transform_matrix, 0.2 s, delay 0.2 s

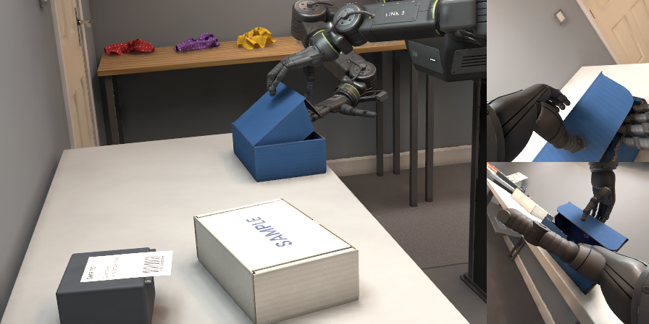R 441 172 822, 35 31 -88, 77 44 46, 81, tips 103 1 27, 22 121 81, 5 130 84, -14 123 81, -33 107 67. L 540 243 952, 26 -8 -96, -92 28 -28, 60, tips 13 -1 104, 18 -74 105, 3 -75 105, -10 -76 102, -23 -77 91. Base. Camera 876 1737 1270, -14 -95 -29, -98 17 -7
right matrix: -0.537 0.768 0.350 0.441 0.839 0.444 0.313 0.172 0.085 0.462 -0.883 0.822; gripper: 0.081; thumb: 0.103 0.001 0.027; index: 0.022 0.121 0.081; middle: 0.005 0.130 0.084; ring: -0.014 0.123 0.081; little: -0.033 0.107 0.067
left matrix: -0.294 -0.919 0.262 0.540 -0.956 0.282 -0.083 0.243 0.002 -0.275 -0.961 0.952; gripper: 0.060; thumb: 0.013 -0.001 0.104; index: 0.018 -0.074 0.105; middle: 0.003 -0.075 0.105; ring: -0.010 -0.076 0.102; little: -0.023 -0.077 0.091
base: 0.000 0.000 0.000

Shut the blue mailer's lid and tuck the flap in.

right matrix: -0.536 0.779 0.326 0.440 0.839 0.449 0.307 0.172 0.093 0.438 -0.894 0.817; thumb: 0.102 0.001 0.027; index: 0.022 0.123 0.079; middle: 0.002 0.133 0.080; ring: -0.016 0.118 0.085; little: -0.036 0.102 0.073
left matrix: -0.294 -0.933 0.208 0.554 -0.956 0.286 -0.069 0.245 0.005 -0.219 -0.976 0.940; gripper: 0.045; thumb: 0.012 -0.008 0.105; middle: 0.003 -0.074 0.106
